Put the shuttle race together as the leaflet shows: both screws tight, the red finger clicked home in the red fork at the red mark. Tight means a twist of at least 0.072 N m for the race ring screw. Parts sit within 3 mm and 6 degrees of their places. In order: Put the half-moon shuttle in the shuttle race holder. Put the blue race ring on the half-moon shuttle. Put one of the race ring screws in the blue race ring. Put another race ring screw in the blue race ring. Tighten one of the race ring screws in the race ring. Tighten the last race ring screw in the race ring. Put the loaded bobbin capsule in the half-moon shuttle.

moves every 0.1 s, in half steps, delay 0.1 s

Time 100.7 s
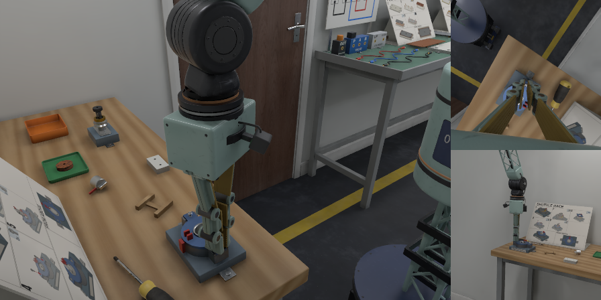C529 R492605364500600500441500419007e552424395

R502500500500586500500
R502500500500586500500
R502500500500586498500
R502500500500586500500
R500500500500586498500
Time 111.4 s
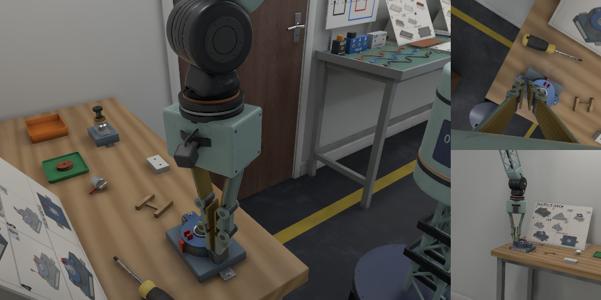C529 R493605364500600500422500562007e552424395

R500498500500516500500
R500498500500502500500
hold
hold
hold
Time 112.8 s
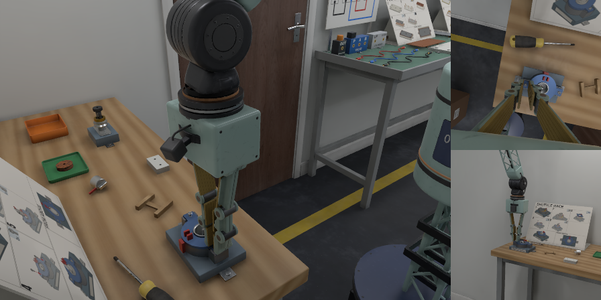C529 R492604364500600500437500577014e553424396

R500502500500492500500
R500500500500462500500
R500500500500432500500
R500500500500416500500
R500500500500414500500
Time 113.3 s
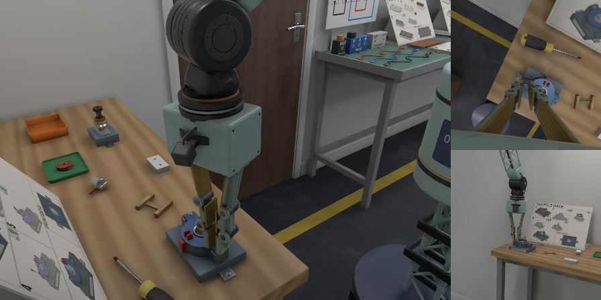C529 R492605364500600500415500553014e552424396

R500500500500414500500
R500500500500414500500
R500500500500414500500
R500500500500414500500
R500500500500414498500
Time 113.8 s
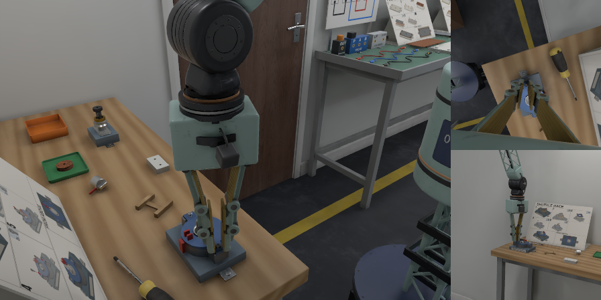C529 R492605364500600500402500478014e553424396

R500500500500414498500
R500500500500416500500
R502500500498416500500
R500500500498414500500
R498500500500414500500
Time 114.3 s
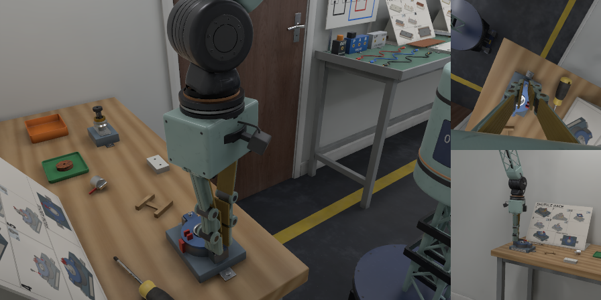C529 R493605364500600500445500416014e553424396

R500500500500414500500
R502500500500416500500
R500500500500416500500
R500500500500414500500
R500500500500414500500
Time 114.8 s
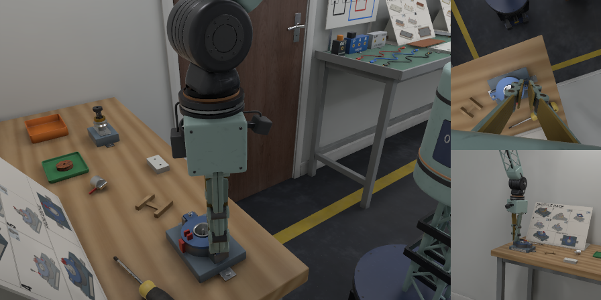C529 R493605364500600500519500402014e553424396

R500500500500414500500
R500500500500416500500
R500500500500414500500
R500500500500414500500
R500500500500416500500
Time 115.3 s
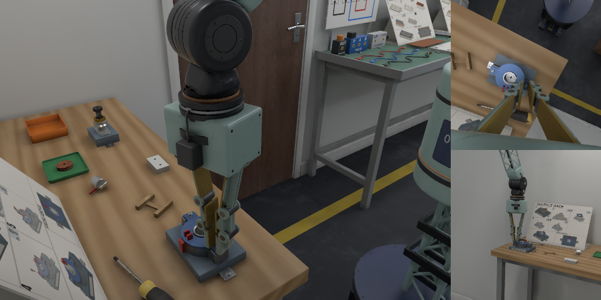C529 R493605364500600500583500444014e553424396

R500500500500416500500
R500500500500414500500
R500500500500414500500
R500500500500414500500
R500500500500414500500
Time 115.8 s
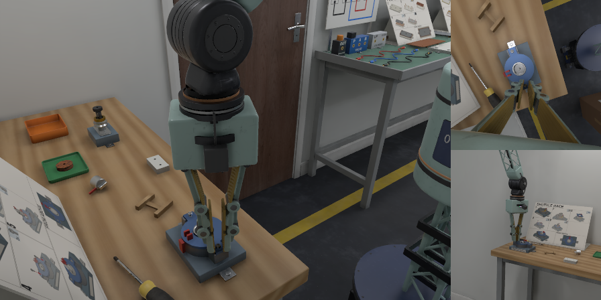C529 R493605364500600500598500517014e553424396

R500500500500416500500
R500500500500416500500
R500500500500414500500
R500500500500414500500
R500500500500414500500
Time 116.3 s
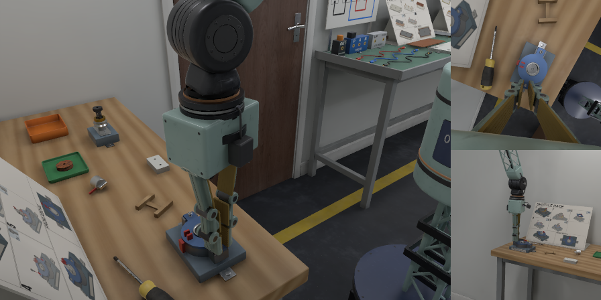C529 R493605364500600500558500581014e553424396

R500500500500414500500
R500500500500416500500
R500500500500416498500
R500500500500428498500
R500502500500458500500
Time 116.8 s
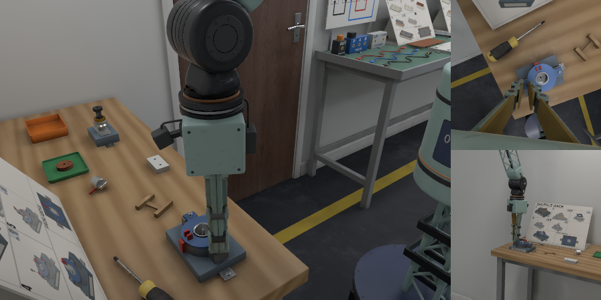C529 R493605364500600500486500599014e553424395

hold
R500502500
hold
hold
R500500500500500500486
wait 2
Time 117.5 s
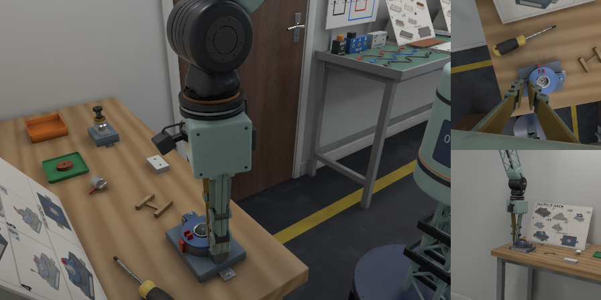C529 R493605364500600500475500597014e552424395

hold
hold
hold
R500500502500514500500
R500500502500544500500
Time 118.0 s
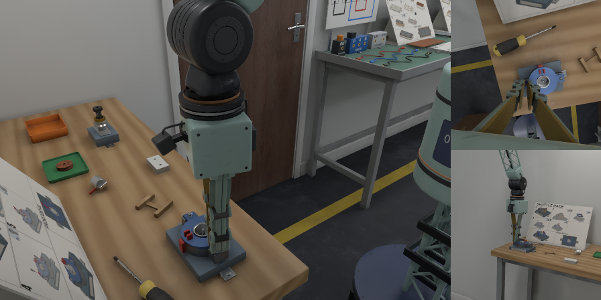C529 R493605364500600500475500597008e553424395

R500500502500572500500
R500500502500584500500
R500500502500586500500
R500500502500586500500
R500500502500586500500
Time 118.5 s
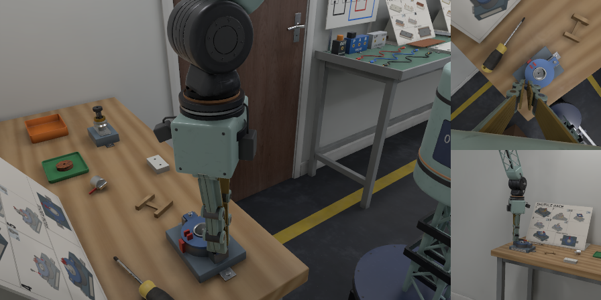C529 R493605363500600500532500595007e552424396

R500500502500586500500
R500500502500586500500
R500500502502586498500
R500500502502586498500
R500500504502588500500
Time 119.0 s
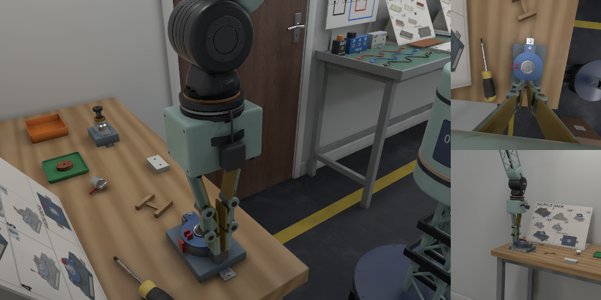C529 R493605363500600500589500546008e552424396

R500500504500588502500
R500500504500586500500
R500500504500586498500
R502500504502586498500
R502500502502586500500
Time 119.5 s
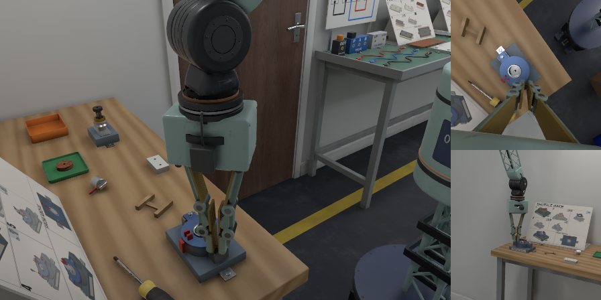C529 R492605363500600499596499471008e552424396

R502500502502586500500
R502500502500586498500
R502500504500586498500
R502500504502586500500
R502500502502586500500
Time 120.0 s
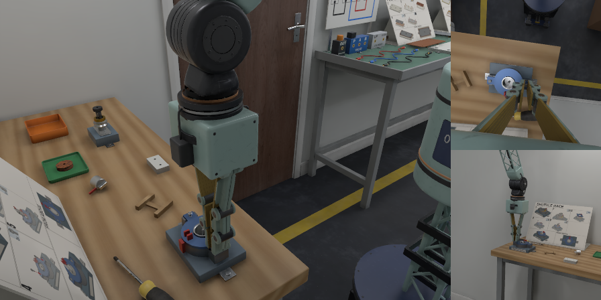C529 R492605363500600499549499413008e552424396

R500500502502586500500
R500500502500586498500
R498500502500586498500
R498500502500586500500
R500500502500588500500
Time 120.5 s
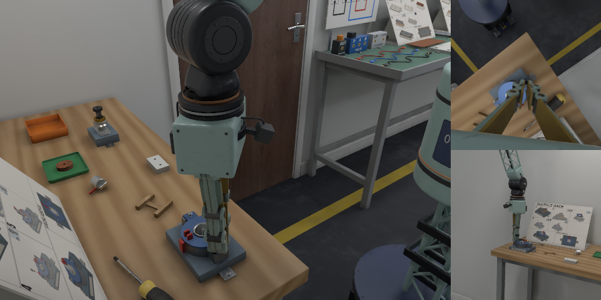C529 R493605363500600500474500403007e552424395

R500500502500588502500
R500500502502586500500
R502500502502584500500
R502500502500586500500
R502500500500586500500
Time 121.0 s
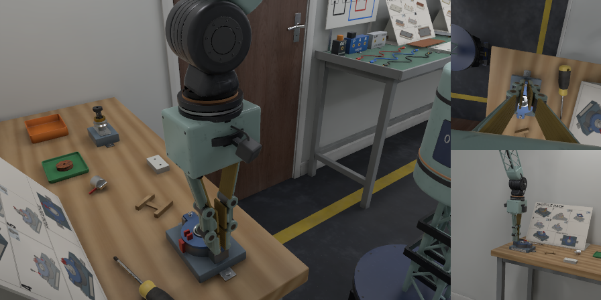C529 R492605364500600500414500449007e552424395

R502500500500586500500
R502500500502586498500
R502498500500586500500
R500498500500586500500
R500500500500582500500
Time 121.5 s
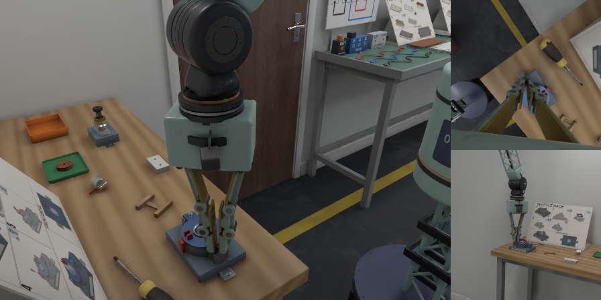C529 R492605364500600500403500523007e552424395

R500500500500556500500
hold
hold
R500500500500500500500
hold
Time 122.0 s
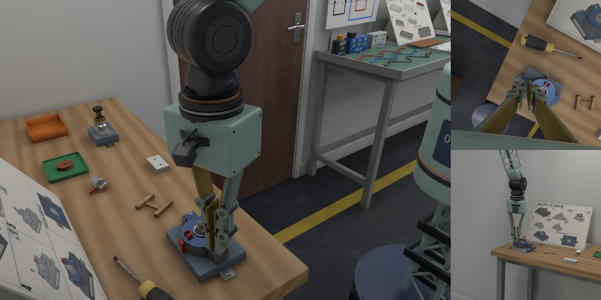C529 R493605364500600500419500559007e552424396

R500500500500500500510
R500500500500500500506
hold
hold
hold
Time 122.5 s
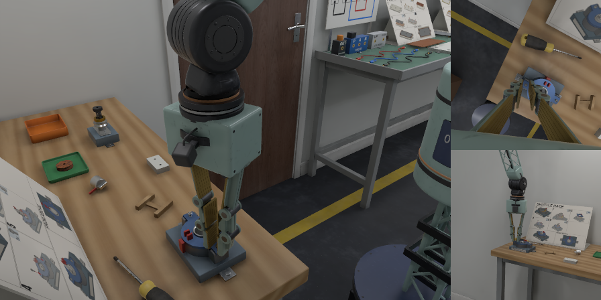C529 R493605364500600500419500559015e552424396

R500500500
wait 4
R500502500
hold
hold
R500496500
R500486500
R500474500500494500500
R500466502500486500500
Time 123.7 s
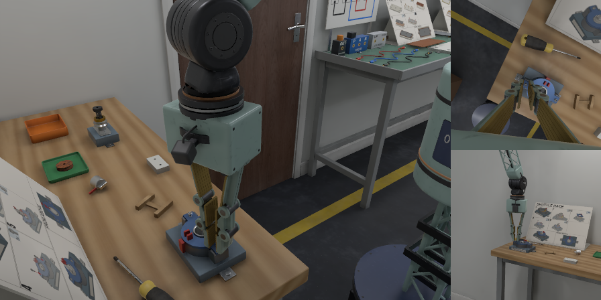C529 R492603364500600500419500559013e553423396

R498470504500472500500
R494476506500456498500
R492488508500438498500
R492496510500426500500
R494500510500422500500
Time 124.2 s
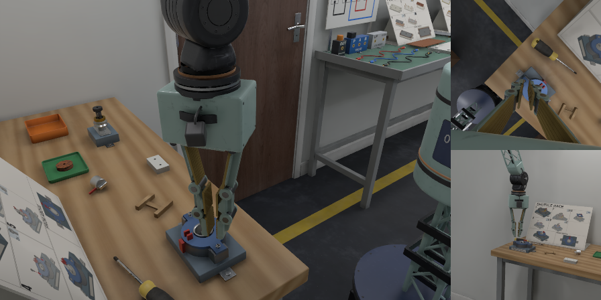C529 R491597365500600500403500525014e555419398

R494500510500422500500
R492500510500422500500
R492500510500420500500
R492500510500420500500
R492500512500422500500
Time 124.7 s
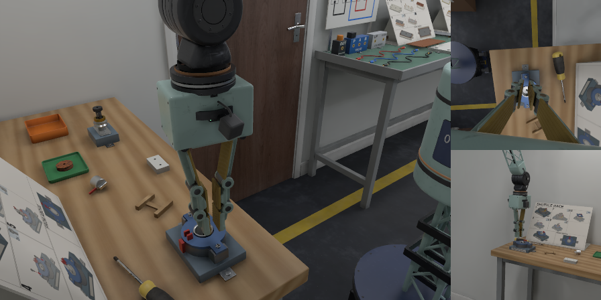C529 R490597368500600500411500455013e554419400

R492500512500422500500
R492500510500422500500
R492500510500422500500
R492500510500420500500
R492500510500420500500
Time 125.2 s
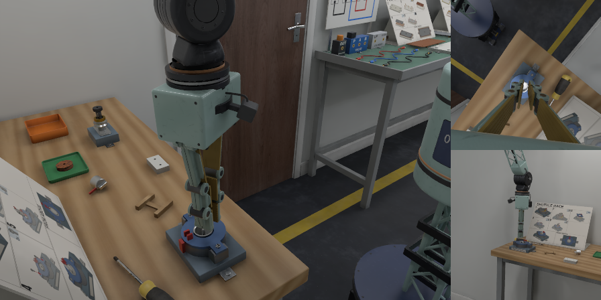C529 R488597371500600500461500408014e553420402

R492500510500422500500
R492500510500422500500
R492500510500422500500
R492500510500420502500
R492500512500422502500
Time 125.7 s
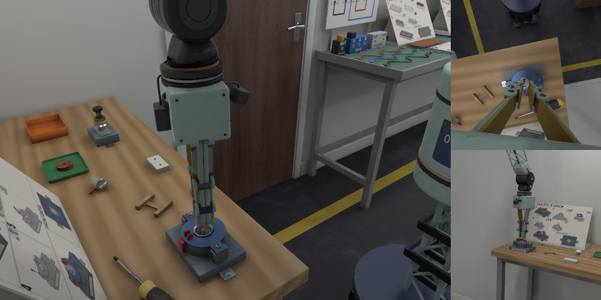C529 R486597373501600500531500405014e552420404

R492500512500422500500
R492500510500422500500
R492500510500420500500
R494500510500422500500
R492500510500422500500
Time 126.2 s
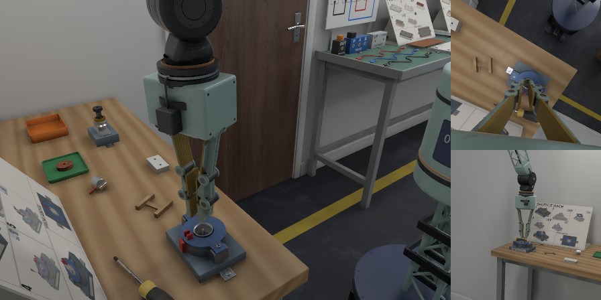C529 R484597376500600500586500449014e551420406

R494500510500422500500
R494500510500420500500
R492502510500420500500
R492502510500420500500
R492500512500422500500
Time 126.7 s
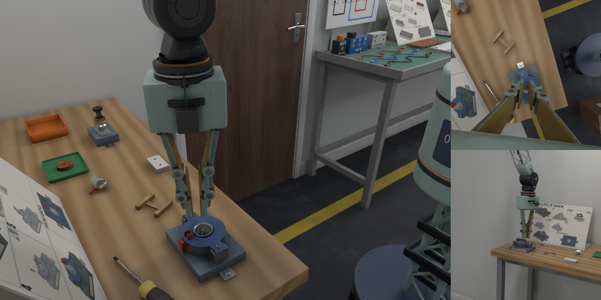C529 R482597379501600500598499518014e550421407

R492498512500422502500
R492500512500422502500
R494500510500422500500
R492500510500422500500
R492500510500422500500
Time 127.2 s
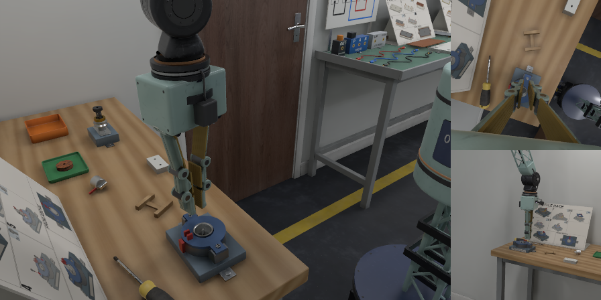C529 R480597382500600500563500578014e549421409

R492500510500422500500
R492502510500424500500
R494506508500430500500
R496510506500444500500
R496514506500462500500
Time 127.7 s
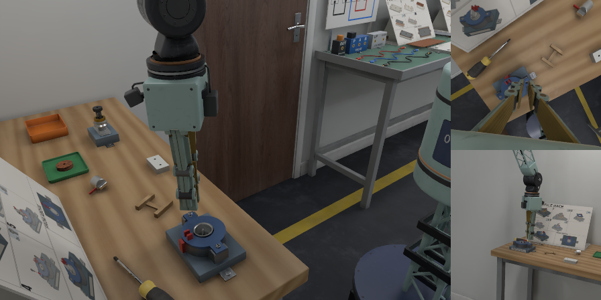C529 R479598384500600500501500600014e548421411

R496514504500480500500
R498512502500492500500
hold
R500502500
hold
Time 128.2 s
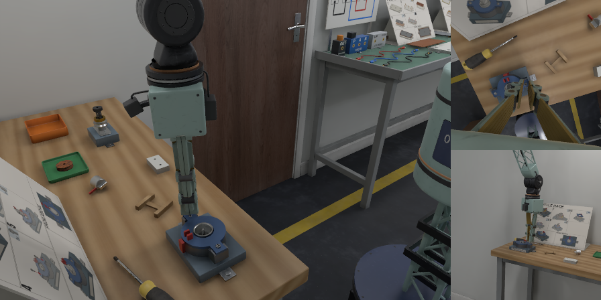C529 R478601385501600500488500599014e546424411

hold
R500504500
R500508500
R500514500
R500516500
R500514500
R500512500
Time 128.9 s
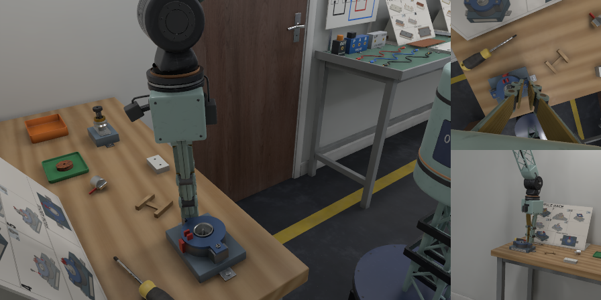C529 R478603385501600500488500599014e545425410

R502508500
R500506500
R500504500
hold
hold
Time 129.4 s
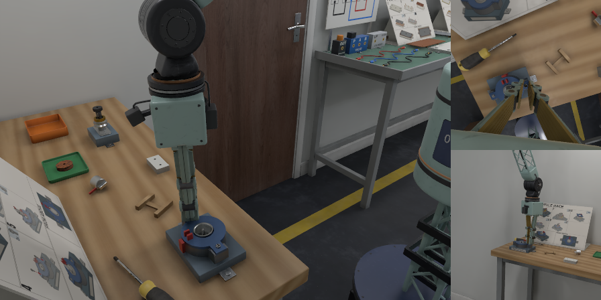C529 R478605385500600500488500599013e544426410

R500500500
R500496500500500500493
R500496500500500500486
hold
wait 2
R500502500
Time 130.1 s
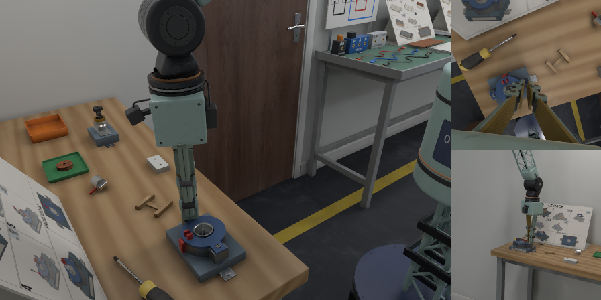C529 R478604385500600500488500599007e544426410

R500504500500506500500
R500504500500534500500
R500504502500564500500
R500504502500582500500
R500504500500586500500
R500504500502588500500
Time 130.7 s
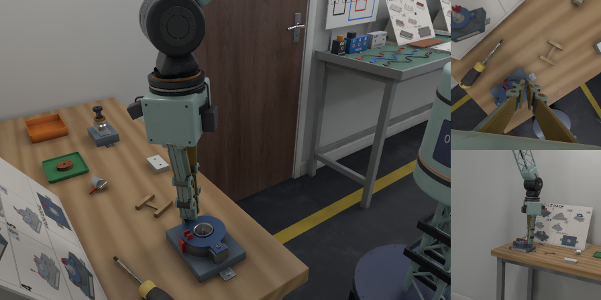C529 R478604385500600500526500597007e544426410

R500504500502588500500
R500504500500586500500
R500504502500586500500
R500504502500586500500
R500504502500586500500
